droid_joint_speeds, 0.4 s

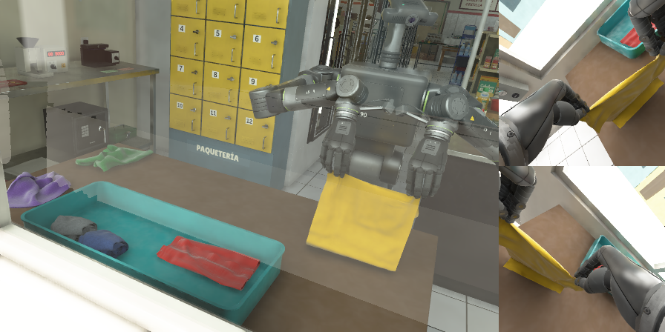R joints 82 17 -70 99 55 -97 66, 482 9 1063, -10 -1 -99, 99 13 -10, 0, tips 14 38 125, 21 50 126, 7 49 127, -12 47 122, -28 49 109. L joints 66 43 -47 111 57 -99 44, 482 196 1061, -11 2 -99, -99 12 11, 0, tips 13 -48 122, 22 -49 125, 2 -49 126, -13 -47 122, -28 -48 110. Torso joints 333. Base. Camera 1489 221 1463, -83 -40 -38, -46 88 9

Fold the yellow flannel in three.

[-0.10, -0.03, -0.07, -0.25, -0.14, 0.23, -0.14, 1.00, 0.000, 0.000, 0.000, 0.000, 0.000, 0.000, 0.000, 0.000, 0.000, 0.000, 0.000, 0.000, 0.000, 0.000, 0.000, -0.08, -0.08, -0.08, -0.25, -0.17, 0.24, -0.14, 1.00, 0.000, 0.000, 0.000, 0.000, 0.000, 0.000, 0.000, 0.000, 0.000, 0.000, 0.000, 0.000, 0.000, 0.000, 0.000, 0.000, 0.000, 0.000, 0.000]
